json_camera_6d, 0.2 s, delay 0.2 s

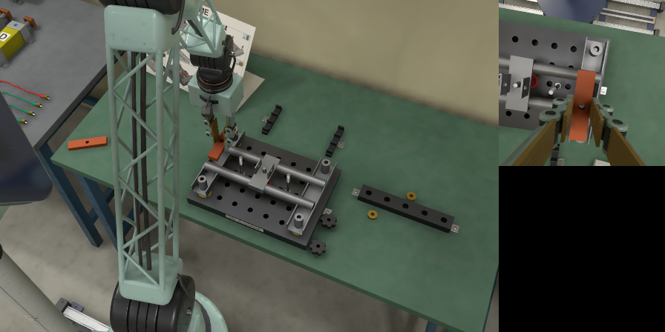R -79 -78 1528, 2 57 82, -91 -33 25, 29. Base. Camera 1368, -4 -57 -82
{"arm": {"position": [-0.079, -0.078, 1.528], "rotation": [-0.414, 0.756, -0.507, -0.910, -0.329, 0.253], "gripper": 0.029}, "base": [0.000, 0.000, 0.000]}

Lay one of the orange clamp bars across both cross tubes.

{"arm": {"position": [-0.028, -0.047, 1.513], "rotation": [-0.436, 0.742, -0.509, -0.899, -0.335, 0.282], "gripper": 0.018}, "base": [0.000, 0.000, 0.000]}
